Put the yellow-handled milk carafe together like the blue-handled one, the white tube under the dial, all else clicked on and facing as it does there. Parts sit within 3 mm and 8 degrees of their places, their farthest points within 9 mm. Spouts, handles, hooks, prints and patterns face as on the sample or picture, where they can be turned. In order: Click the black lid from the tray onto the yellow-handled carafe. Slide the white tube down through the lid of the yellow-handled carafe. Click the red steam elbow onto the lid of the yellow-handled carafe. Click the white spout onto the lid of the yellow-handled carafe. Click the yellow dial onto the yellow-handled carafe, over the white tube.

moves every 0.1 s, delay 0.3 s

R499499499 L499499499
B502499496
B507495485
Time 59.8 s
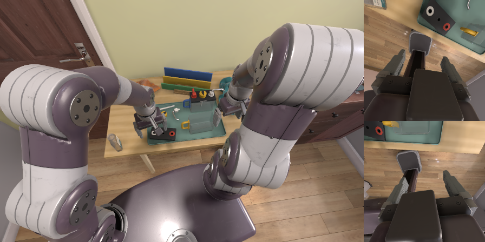C558 R543639339500600501594500535094e532533290 L466653332500600500593500536094e454544287

B514489470
B521483456
B527478444
B531474435
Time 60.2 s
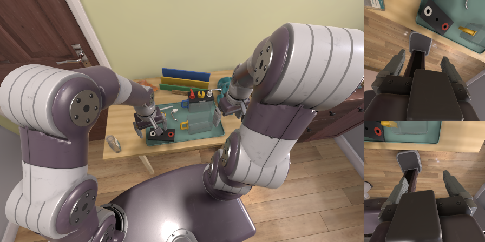C558 R544638340500600501594500535094e533533291 L466652333500600501593500536094e454544287

B533471428
B534470424
B534471425
B532473430
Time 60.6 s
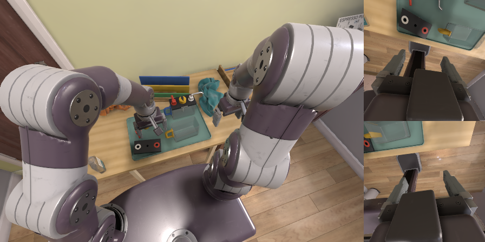C558 R543638339500600501594500535094e531533288 L466653332500600500593500536094e452544284

L500499497 B529475437
B525479447
B519484459
B512490474
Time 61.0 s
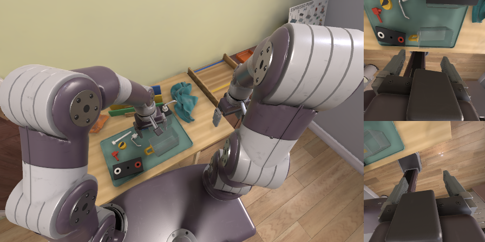C559 R543639339500600500594500535094e531533288 L466653332500600500593500536094e452544283

B505496488
hold
hold
hold
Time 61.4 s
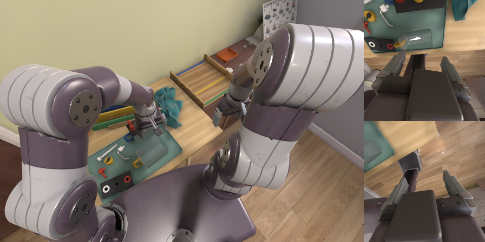C559 R543639338499600500594500535094e531533287 L466653331499600500593501536094e453544285

hold
hold
hold
hold
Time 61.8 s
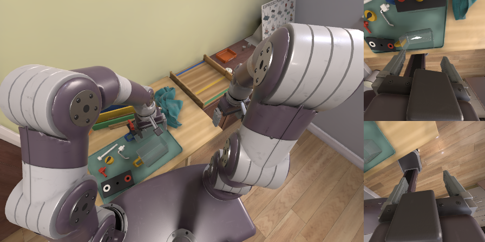C558 R543638339500600501594500535094e533533290 L466653333500600500593500536094e454544288

hold
R496501497501496502500 L494503494500496500500
R494505496503491504500 L490507490500491500500
R491508495504487506500 L486510486500486500500
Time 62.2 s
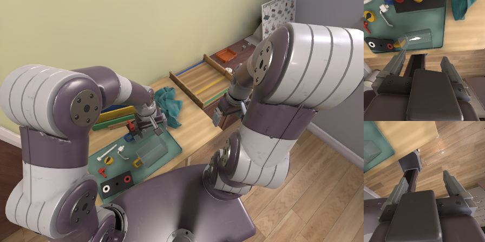C558 R543639339500600500594500535094e532533290 L466653332500600500593500536094e453544287

R489509494505484507500 L483512484500483500500
R489510493505483508500 L481514482500482500500
R489510493506483508500 L480515481501482500500
R489510493506482508500 L481515481501481500500
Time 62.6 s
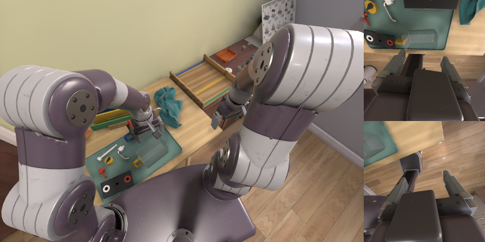C558 R541641338493600504587504548094e533533289 L462656328500600500587500549094e452544287

R489510493506482508500 L481514482500481500500
R489510493506482508500 L481515482500481500500
R489510494506482508500 L481515482500482501500
R489510493506482508500 L481515482500482501500
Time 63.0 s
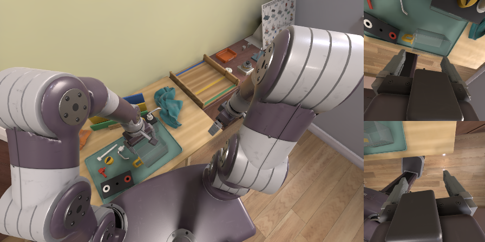C558 R536646336480598509572508569094e534534290 L454663321500600501571499571094e449545287

R489510492505483508500 L481514482500482500500
R489509493505483508500e510508514 L481515482500481500500
R489509493506482508500e511507517 L481515482500481500493
R489510492506482508500 L481515483500481501500
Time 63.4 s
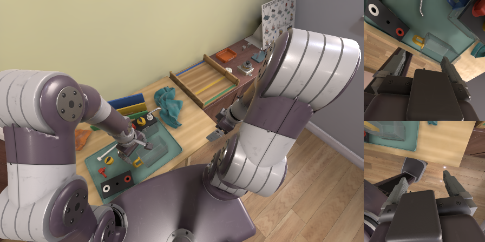C558 R532651333467594510551509586094e536537294 L446669314500600500549500587094e445547289

R489510492506482508500 L481515482500482501500
R490510492506482508500 L481515482500482500500
R490509492505483508500 L481514482500481500500
R492508493504486506500 L481514482500481500500
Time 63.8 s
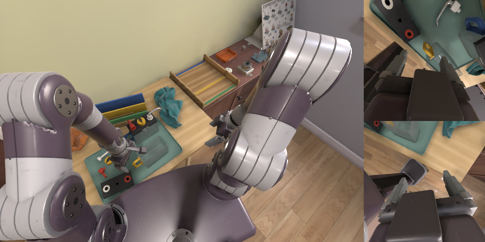C558 R527655330454588507526506596094e541540300 L438676307500600500523500597087e440550292

R494506494504489505500 L481515482500482500500
R496503496 L482515482500482500500
L482515482500482500500
L481514482500482501500
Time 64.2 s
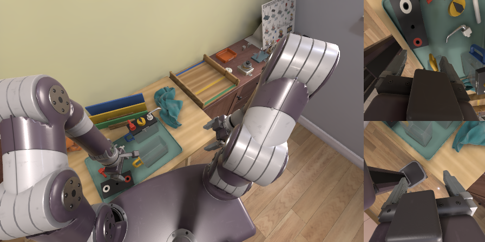C558 R524659328444583501503501600094e545546306 L431682299500600500496500600087e433555295

L482514482500482501500
L485512485500485501500
R500499499 L489508489500489501500
L494504494500494500500
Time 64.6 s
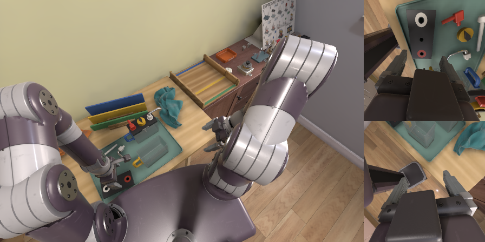C558 R523660327443582500500500600094e546547307 L423689292500600500470500595087e423561296

L498502497
hold
L500499499500500501500
hold
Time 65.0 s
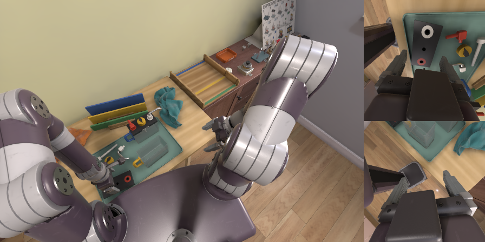C558 R523660327443582501500500600094e546547307 L419692289500600500457500590087e415566296

hold
hold
hold
hold
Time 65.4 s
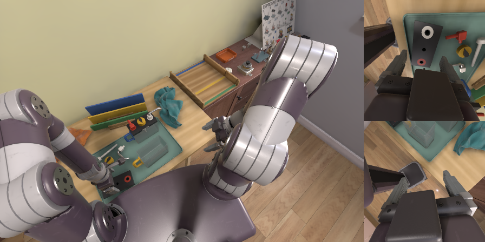C558 R523660327443582501500500600094e546547307 L419692289500600500457499590087e415566296

R500499498
L500499499
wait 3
L500507499
L500515498
L500521498500499499500
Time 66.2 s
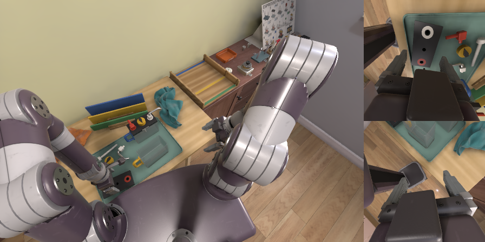C558 R523660327443582501500500600094e546547307 L419692289500600500457499590087e415566296

L500521499
L499520499500500500500
L500517499
L500511499
